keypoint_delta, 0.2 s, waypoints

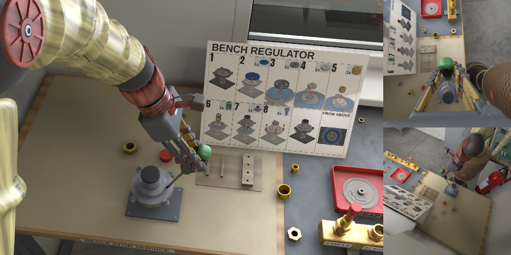R 11 709 473, 40 91 -4, -13 1 -99, 31. Camera 950, 0 79 61, 100 -1 0

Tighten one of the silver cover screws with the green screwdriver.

R495484503466513497467513508
